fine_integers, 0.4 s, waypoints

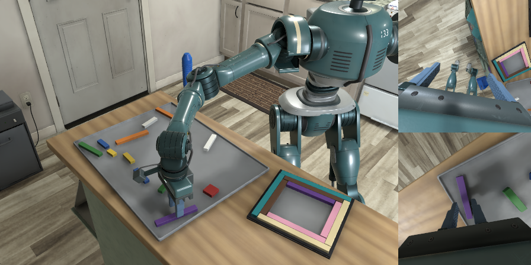R 447 -624 906, 0 0 -100, -94 -34 0, 30. L 497 79 1182, 0 0 -100, 0 -100 0, 110. Base. Camera 1068 -653 1602, -80 12 -59, 14 99 0
44739,-62371,90643,25660,-18064,52,3008,49661,7907,118188,31415,9,10,11000,0,0,0

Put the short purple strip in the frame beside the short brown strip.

44574,-62392,88565,25666,-18040,53,3008,49660,7907,118188,31415,8,10,11000,1,-2,2
